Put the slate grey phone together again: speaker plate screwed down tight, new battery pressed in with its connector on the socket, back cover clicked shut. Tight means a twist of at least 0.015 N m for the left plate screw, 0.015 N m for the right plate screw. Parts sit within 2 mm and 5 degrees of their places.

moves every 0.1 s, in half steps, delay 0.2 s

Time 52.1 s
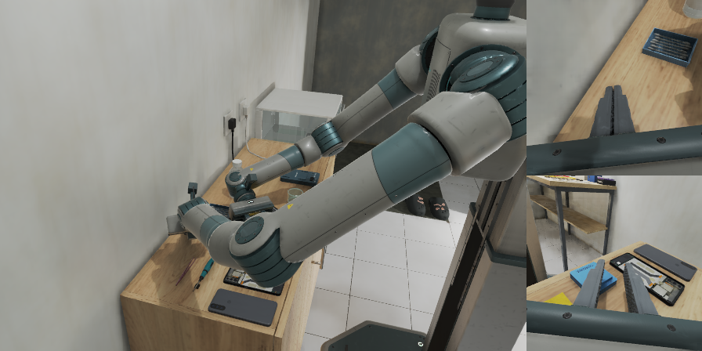C528 R512670460542528413410500457032e559620543 L447678490477570568595500533002e507602377

L552460436500514500500
L572470412500520500500e512472396
L584476401500524500500
L588480397500524500500
L590482398500526498500
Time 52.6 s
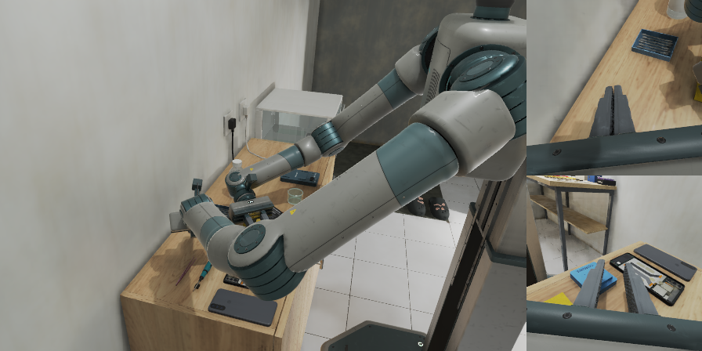C528 R512670460542528413410500457032e559619543 L457671477482570570597501524002e509597359

L594486400500526498500
L599488404500526498500
L603492405502526498500
L606496411502528498508
L610502414500530498500
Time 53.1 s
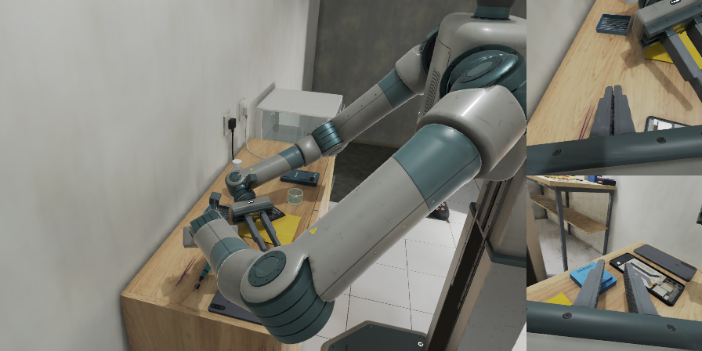C528 R512670460542528413410500457032e559619543 L476668457495570571600501506002e517591337

L615504422500530500500
L619510428500530500500e542480439
L622512431500530498500
L622514433500530498500
L616514438500528498500
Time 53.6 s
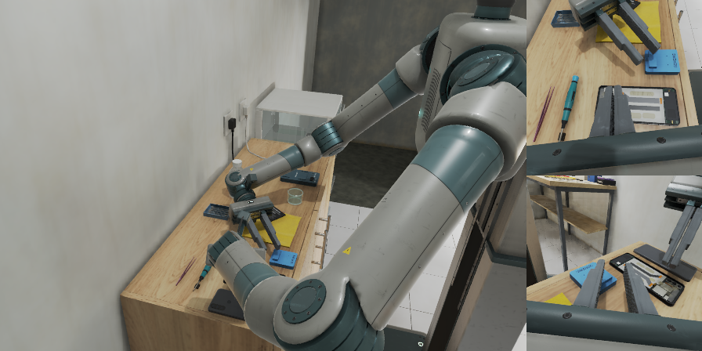C528 R512670460542528413410500457032e559619543 L500670440510570571599501486002e527587322

L584510455
L546504477500510500500
hold
hold
hold
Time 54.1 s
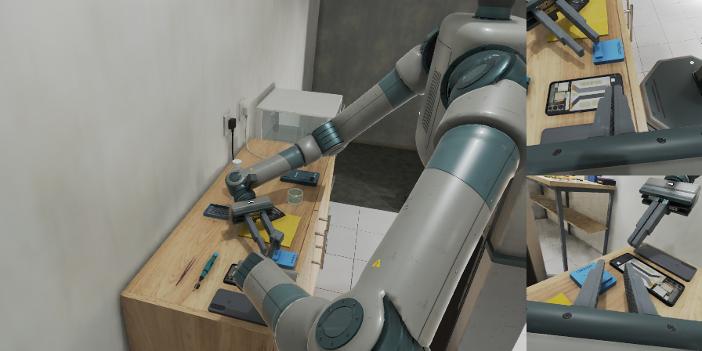C528 R512670460542528413410500457032e559619543 L515671432519570569596501474002e533585316

hold
L502504500
L502512500
L502516502
L500518502
